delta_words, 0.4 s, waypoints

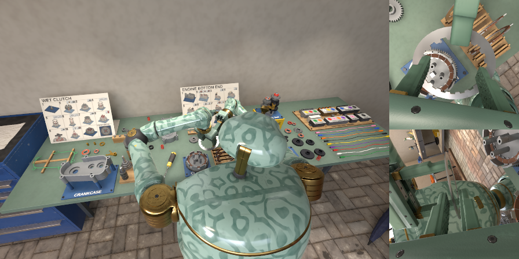R 98 650 695, -55 35 -76, 21 94 29, 16. L 68 659 655, 20 94 28, 76 3 -65, 65. Base. Camera 865, 0 67 75, 100 1 0

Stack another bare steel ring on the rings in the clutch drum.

R right 17 up 11 away 24 L right 0 open 13
